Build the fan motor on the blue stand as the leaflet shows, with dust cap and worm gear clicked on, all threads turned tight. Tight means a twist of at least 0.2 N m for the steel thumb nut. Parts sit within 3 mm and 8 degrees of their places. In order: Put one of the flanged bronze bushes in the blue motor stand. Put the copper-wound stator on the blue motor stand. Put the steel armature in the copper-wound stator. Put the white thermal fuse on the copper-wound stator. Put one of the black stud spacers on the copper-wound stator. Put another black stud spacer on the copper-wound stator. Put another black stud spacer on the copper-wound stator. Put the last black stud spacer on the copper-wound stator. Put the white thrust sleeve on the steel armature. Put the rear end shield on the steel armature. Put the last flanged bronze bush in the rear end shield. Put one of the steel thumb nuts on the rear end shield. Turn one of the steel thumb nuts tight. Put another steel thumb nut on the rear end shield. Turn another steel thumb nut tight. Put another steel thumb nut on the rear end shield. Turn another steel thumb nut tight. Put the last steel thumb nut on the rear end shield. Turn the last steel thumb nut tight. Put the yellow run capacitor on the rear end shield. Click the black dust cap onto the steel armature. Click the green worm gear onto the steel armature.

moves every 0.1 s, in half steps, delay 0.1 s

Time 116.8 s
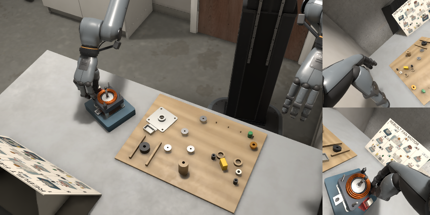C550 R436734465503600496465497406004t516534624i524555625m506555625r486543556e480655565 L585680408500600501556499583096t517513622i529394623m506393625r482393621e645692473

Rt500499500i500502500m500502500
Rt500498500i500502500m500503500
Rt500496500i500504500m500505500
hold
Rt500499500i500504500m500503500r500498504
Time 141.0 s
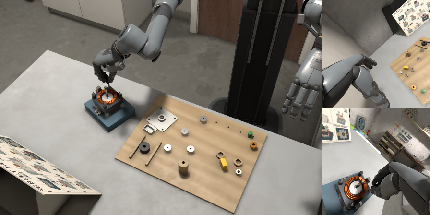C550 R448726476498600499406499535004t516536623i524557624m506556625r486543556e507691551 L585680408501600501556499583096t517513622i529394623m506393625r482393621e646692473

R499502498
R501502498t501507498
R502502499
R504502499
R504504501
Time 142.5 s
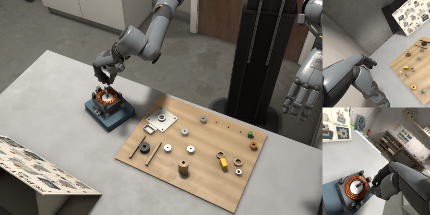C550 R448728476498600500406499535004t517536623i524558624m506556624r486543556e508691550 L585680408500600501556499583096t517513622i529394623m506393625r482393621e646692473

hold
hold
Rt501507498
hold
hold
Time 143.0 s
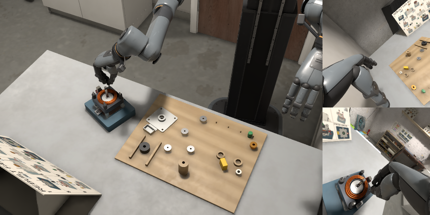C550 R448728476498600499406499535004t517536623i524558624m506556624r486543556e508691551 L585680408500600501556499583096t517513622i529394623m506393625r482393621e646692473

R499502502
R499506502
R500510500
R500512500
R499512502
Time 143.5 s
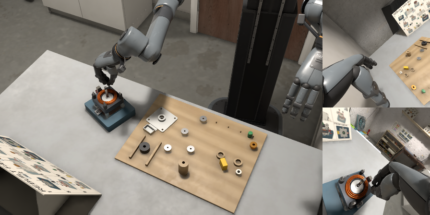C550 R448729476498600499406499535004t517536623i524558624m506556624r486543556e508691551 L585680408500600501556499583096t517513622i529394623m506393625r482393621e646692473

R499512502
R499512502
R500512500
R500512500
R499510502
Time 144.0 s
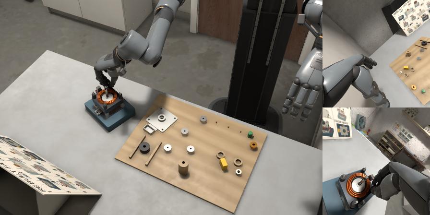C550 R448732476498600499406499535004t517536623i524557624m506556624r486543556e509692551 L585680408500600501556499583096t517513622i529394623m506393625r482393621e646692473

R499506502
hold
Rt501510498
hold
Rt501506498i500498499m500498499
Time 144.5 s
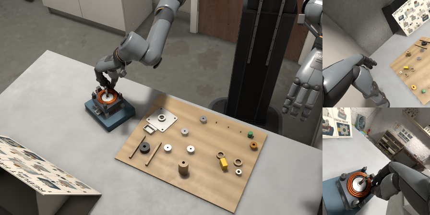C550 R448734476498600499406499535004t517536623i524557624m506556624r486543556e509692551 L585680408500600501556499583096t517513622i529394623m506393625r482393621e646692473

Rt500501499i500499500m500499500
Rt500499499i500501500m500501500
Rt500499500i500501500m500502500
Rt500498500i500502500m500502500
Rt500498500i500503500m500503500
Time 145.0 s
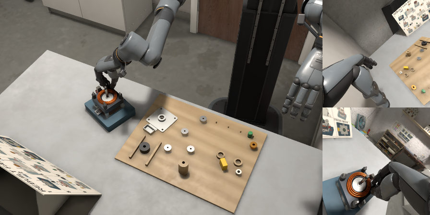C550 R448734476498600499406499535007t517534623i525559624m506557624r486543556e509692551 L585680408500600501556499583096t517513622i529394623m506393625r482393621e646692473

Rt500496500i500504500m500504500
Rt500498500m500504500r500500501
Rm500503500r500499505
Rm500502500
Rr500499505
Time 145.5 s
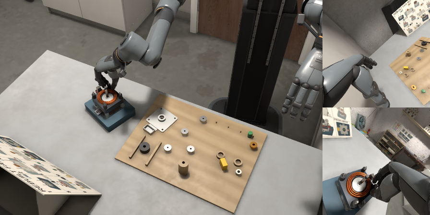C550 R448734476498600499406499535015t517531623i525563624m506562624r487543558e509692551 L585680408500600501556499583096t517513622i529394623m506393625r482393621e646692473

Rr500499505
R501494498i500501500r500499504
R501482498r500499503
R500466500t500496500i500504500m500504500r500499502
R502442499
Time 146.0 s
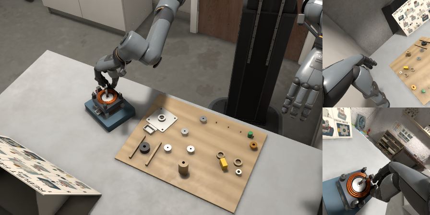C550 R448732476498600499406499535016t517531623i525564624m506563624r487541565e509692551 L585680408500600501556499583096t517513622i529394623m506393625r482393621e646692473

R508430494500496500500e484492498
R521448483500490500500
R534472474500482500500
R547492465500474500500
R552504460501466498500
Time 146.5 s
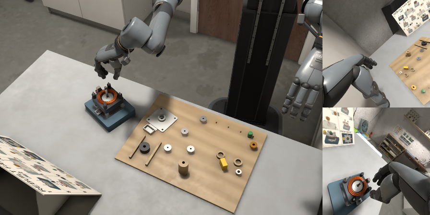C550 R453719473498600499404498528024t516527623i525567624m506567624r487540567e507691550 L585680408501600501556499583096t517513622i529394623m506393625r482393621e646692473

R555510459501462498500
R554512461500462500500e495494511
R552512460500462500500
R552512460501460498500
R553512458499462498500
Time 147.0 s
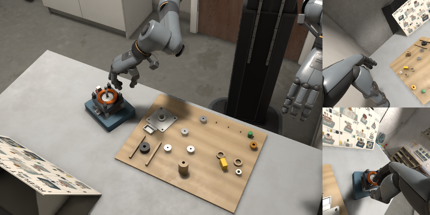C550 R467721462498600499400498494024t516527623i525567624m506567624r487540567e506690552 L585680408500600501556499583096t517513622i529394623m506393625r482393621e646692473

R553512458498462499500
R555510459500462500500
R554510461500462500500e486492496
R552510460501462498500
R552512460501462498500
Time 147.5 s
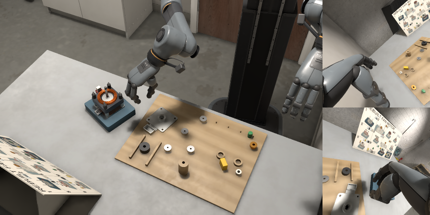C550 R482724451499600499409499459024t516527623i525567624m506567624r487540567e504689552 L585680408500600501556499583096t517513622i529394623m506393625r482393621e646692473

R552512460498462499500
R552510460498462499500
R553510458501462498500
R553510458501462498500
R552512460500462500500e483494477
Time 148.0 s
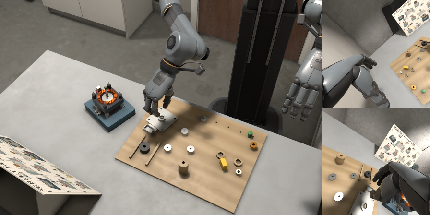C550 R496727440500600499429499429024t516527623i525567624m506567624r487540567e502688547 L585680408500600501556499583096t517513622i529394623m506393625r482393621e646692473

R552512460500462500500
R553510458501462498500
R555510459499460498500
R554510461498462499500
R552510460500462500500
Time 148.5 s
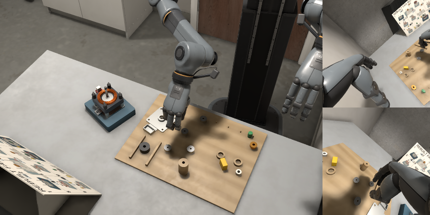C550 R511730429500600500460500409024t516527623i525567624m506567624r487540567e498687539 L585680408501600501556499583096t517513622i529394623m506393625r482393621e646692473

R553510458501462498500
R553510458501462498500
R555512459500462500500
R552510460500462500500
R552510460499462498500
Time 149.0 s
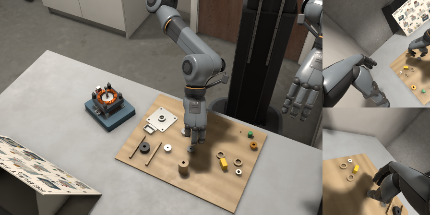C550 R526734418500600500494500400024t516527623i525567624m506567624r487540567e497686527 L585680408501600501556499583096t517513622i529394623m506393625r482393621e646692473

R553510458499462498500e496484447
R555510459500462500500
R553510458500462500500
R555512459501462498500
R555512459500464500500
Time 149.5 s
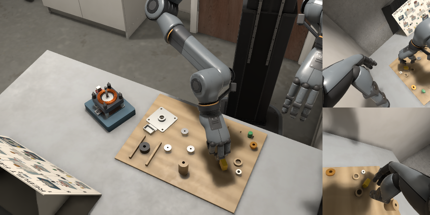C550 R540737407500600500530500405024t516527623i525567624m506567624r487540567e497683512 L585680408501600501556499583096t517513622i529394623m506393625r482393621e646692473

R557514457498470499500
R554516461498476499500
R541516472500486500500
R524514481
R510508492
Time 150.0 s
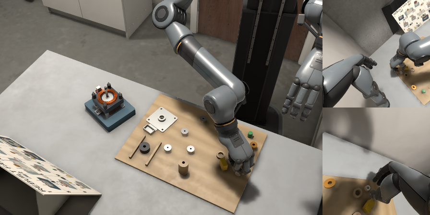C550 R554741397499600500553500415024t516527623i525567624m506567624r487540567e504680497 L585680408501600501556499583096t517513622i529394623m506393625r482393621e646692473

hold
hold
hold
R500508500
R499518502
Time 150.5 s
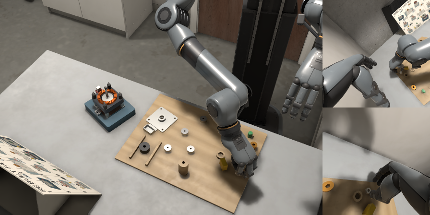C550 R556742396500600500553500415024t516527623i525567624m506567624r487540567e506680496 L585680408501600501556499583096t517513622i529394623m506393625r482393621e646692473

R501532504
R501542502
R501536502
R499524502
R500512500
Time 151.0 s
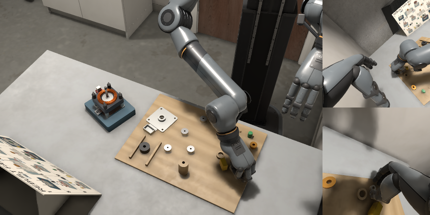C550 R556750396500600500553500415024t516527623i525567624m506567624r487540567e508682496 L585680408500600501556499583096t517513622i529394623m506393625r482393621e646692473

hold
hold
Rt500503500i500498500m500498500
Rt500505500i500496500m500495500
Rt500505500i500496500
Rt500504500i500496500m500495500
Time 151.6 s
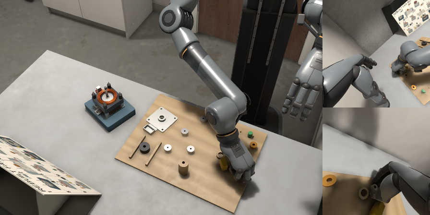C550 R556752396500600500553500415019t517529623i525565624m506565624r487540567e509682496 L585680408500600501556499583096t517513622i529394623m506393625r482393621e646692473

Rt500504500i500496500m500495500
Rt500504500i500496500m500495500
Rt500499500i500501500m500495500
Rt501503499i500498499m500499499
Rt501509497i500496498m500498498r500500498
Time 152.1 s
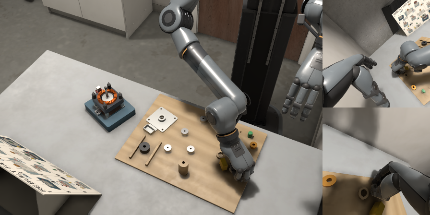C550 R556752396500600500553500415011t516532624i525561625m506558625r487540567e509682496 L585680408500600501556499583096t517513622i529394623m506393625r482393621e646692473

Rt501511497i500495499m500498498r500500497
Rt500508498i500497499r500500497
Rt500508498i500496499m500497499r500500497
Ri500495499r500500497
Rr500500497
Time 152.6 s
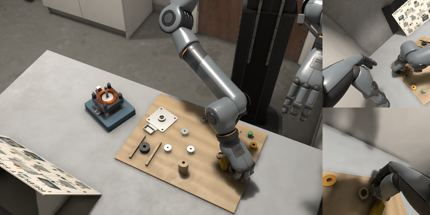C550 R556752396500600500553500415009t517534623i525561624m506559624r487540563e509682496 L585680408500600501556499583096t517513622i529394623m506393625r482393621e646692473

Rm500496498r500500497
Rt501508497r500500497
Rt501509497
Ri500495498r500501498
Rm500496498
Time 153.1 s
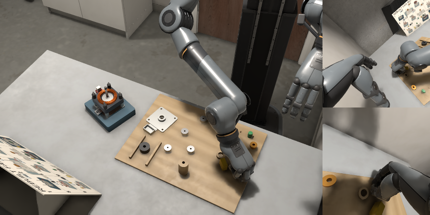C550 R556752396500600500553500415009t517534623i525561625m506559624r487540558e509682496 L585680408500600501556499583096t517513622i529394623m506393625r482393621e646692473

R500498500i500494498r500501499
R500486500t501510497m500495498r500501499
R498472501r500502499
R487458509500502500500
R470450521500504500500
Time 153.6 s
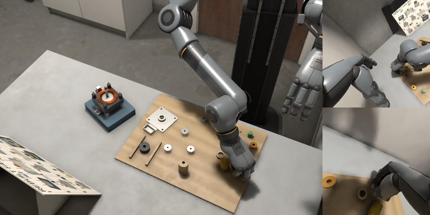C550 R556749396500600500553500415008t517535623i525561624m506558624r487542557e508682496 L585680408500600501556499583096t517513622i529394623m506393625r482393621e646692473

R447452536501512498500
R427462549501518498500t501511497
R417470554500524500500
R415474556500526500500
R412478557500526500500
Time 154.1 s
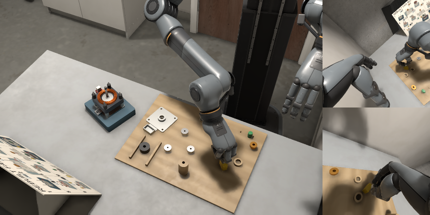C550 R540737406500600500541499409008t517535623i525561624m506558624r486543556e495680510 L585680408500600501556499583096t517513622i529394623m506393625r482393621e646692473

R412480557500526500500
R412480557500526500500
R412480557500526500500
R412482557500528500500e471468571
R412482557500528500500e475466570
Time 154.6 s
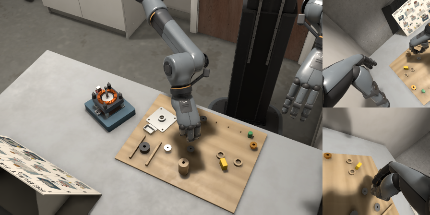C550 R516731421501600499518499402008t517535623i525561624m506558624r486543556e486676532 L585680408500600501556499583096t517513622i529394623m506393625r482393621e646692473

R412480557500526500500
R414480558500526500500
R412480557500526500500
R412482557500526500500
R412482557500528500500
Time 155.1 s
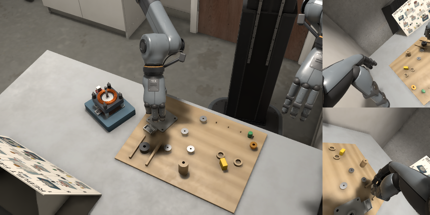C550 R492726437501600498492498400008t517535623i525561624m506558624r486543556e481666550 L585680408500600501556499583096t517513622i529394623m506393625r482393621e646692473

R412480557500528500500
R412480557500526500500
R412480557500526500500
R414482558500526500500
R417484556499524502500
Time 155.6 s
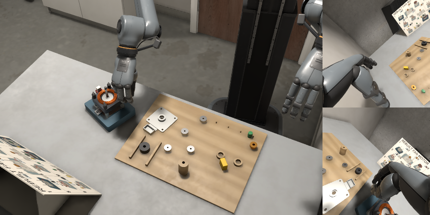C550 R470721450501600497470498405008t517535623i525561624m506558624r486543556e481657565 L585680408500600501556499583096t517513622i529394623m506393625r482393621e646692473

R422488552501520502500
R433492542502514501500
R455500529500506500500
R474508518
R488506507
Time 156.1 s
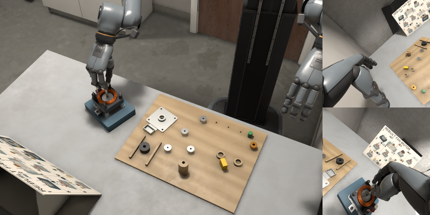C550 R449718464501600497453498412008t517535623i525561624m506558624r486543556e483652572 L585680408500600501556499583096t517513622i529394623m506393625r482393621e646692473

hold
hold
hold
R504502501t501510497i499493498
R508504502
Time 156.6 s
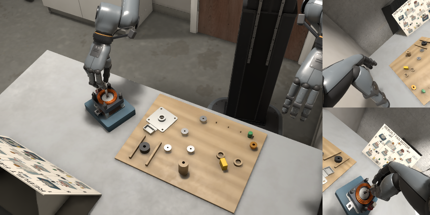C550 R447719465500600497453498412008t517535623i525561624m506558624r486543556e483652572 L585680408500600501556499583096t517513622i529394623m506393625r482393621e646692473

R508508502
R504510501
R500510500
R500510500
R500512500
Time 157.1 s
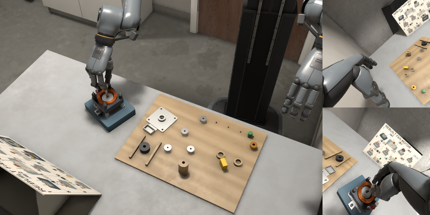C550 R448722465500600497453498412008t517535623i525561624m506558624r486543556e484653573 L585680408500600501556499583096t517513622i529394623m506393625r482393621e646692473

R500512500
R500510500
R500510500
R500512500
R501512498
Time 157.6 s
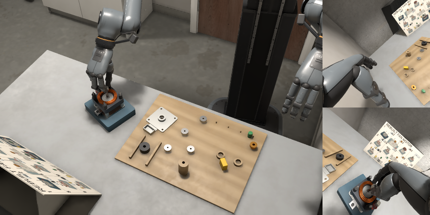C550 R448724465500600497453498412008t517535623i525561624m506558624r486543556e484655572 L585680408500600501556499583096t517513622i529394623m506393625r482393621e646692473

R501512498
R500510500
R500510500
R502512501
R502512501
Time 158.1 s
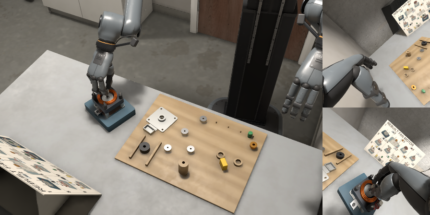C550 R448728465501600497454497411008t517535623i525561624m506558624r486543556e485657571 L585680408500600501556499583096t517513622i529394623m506393625r482393621e646692473

R499510502
R500510500
R500512500
R500512500
R500510500
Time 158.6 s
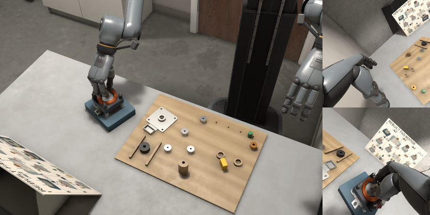C550 R448731465501600497453498412008t517535623i525561624m506558624r486543556e485659571 L585680408500600501556499583096t517513622i529394623m506393625r482393621e646692473

R500510500
R500510500
R500512500
R502512501
hold
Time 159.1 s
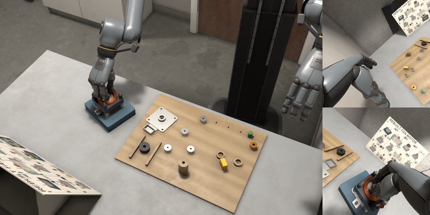C550 R448734465501600497454497411008t517535623i525560624m506558624r486543556e486661570 L585680408500600501556499583096t517513622i529394623m506393625r482393621e646692473

R500500500
hold
hold
hold
hold
hold
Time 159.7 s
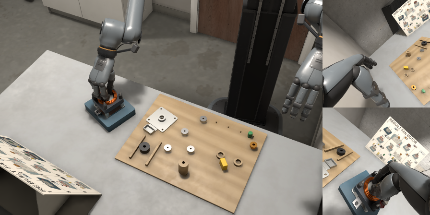C550 R448734465501600497453497412008t517535623i525560624m506558624r486543556e486661570 L585680408500600501556499583096t517513622i529394623m506393625r482393621e646692473

Rt500509498m500496499
Rt500504499i500497499m500498499
Rt500500499i500501500m500501500
Rt500499500
Rt500499500i500502500m500502500
Rt500498500i500502500m500503500
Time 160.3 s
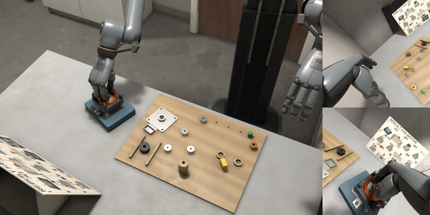C550 R448734465500600497453497412011t516533623i525562625m506559624r486543556e486661570 L585680408500600501556499583096t517513622i529394623m506393625r482393621e646692473

Rt500496500i500504500m500504500
Rt500495500
Ri500504500
Rt500495500i500504500
Rt500495501i500504501
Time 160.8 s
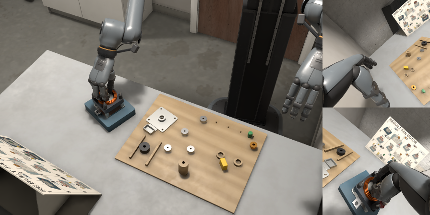C550 R448734465500600497454497412015t516532623i525563624m506563624r486543556e486661570 L585680408500600501556499583096t517513622i529394623m506393625r482393621e646692473

Rt500494501i500504501
R499500502i500505501
R499490502
R502478501t500494501
R500452500t500495501i500500501
R500426500i500501500m500504500r500499503
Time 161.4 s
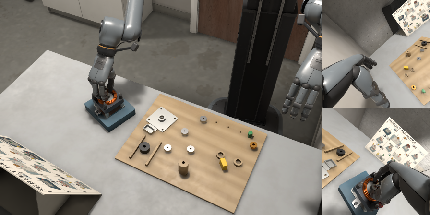C550 R448732465501600497453498412023t517527623i525569625m506564624r486543556e486660571 L585680408501600501556499583096t517513622i529394623m506393625r482393621e646692473

R509428496500502500500t500495500i500504500m500509500r500498506
R520448493500504500500t500496500r500497507
R536476489502508501500r500499506
R554502483502516501500r500500504
R572526478502522501500r500500503
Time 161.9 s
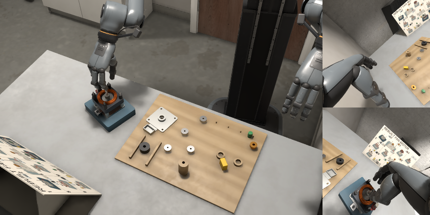C550 R452718464500600497450498413035t517521623i526572625m506572624r487540564e485655573 L585680408500600501556499583096t517513622i529394623m506393625r482393621e646692473

R583540475502528501500
R590546474502530501500
R592550473502530499500
R592554473501530498500
R588554474500530500500e545566454
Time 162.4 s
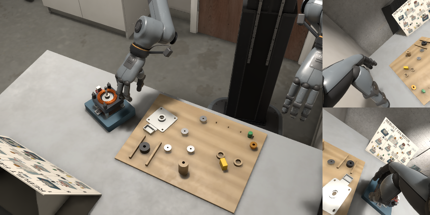C550 R475728458500600499430499429035t517521623i526573625m506573624r487540567e494674567 L585680408501600501556499583096t517513622i529394623m506393625r482393621e646692473

R578550477502528501500e541556455
R565544480502522499500
R547536486501514498500
R527526491500506500500
R513516497
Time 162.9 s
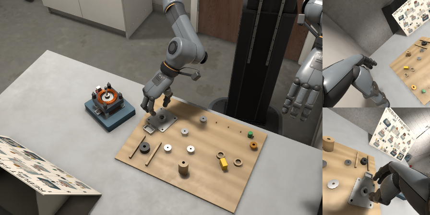C550 R494740452501600500416500446035t517521623i526573625m506573624r487540567e505688556 L585680408501600501556499583096t517513622i529394623m506393625r482393621e646692473

hold
hold
hold
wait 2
R498506499
R496516499499500502500
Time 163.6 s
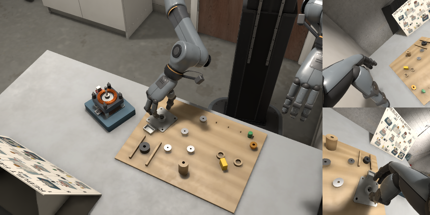C550 R496742452500600500415500447035t517521623i526573625m506573624r487540567e506689555 L585680408500600501556499583096t517513622i529394623m506393625r482393621e646692473

R497530497
R499538496497500503500
R499536498
R500524500
R500512500
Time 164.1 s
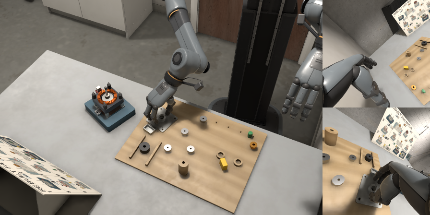C550 R495750451498600499415498447035t517521623i526573625m506573624r487540567e508690555 L585680408500600501556499583096t517513622i529394623m506393625r482393621e646692473

hold
hold
Rt501502500i500496499m500498500
R499504502t501504500i499494499m500496500
Ri500495500m500496500
Rt501504500i500497500m500496500
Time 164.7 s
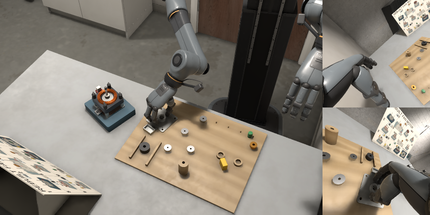C550 R495750451499600499416498446032t516522623i526569624m506571624r487540567e508690554 L585680408500600501556499583096t517513622i529394623m506393625r482393621e646692473

Rt501505500i500497500m500496500
Ri500496500m500496500
Rt501505500i500496500m500496500
Rt500506500i500496500m500496500
Ri500496500m500496500
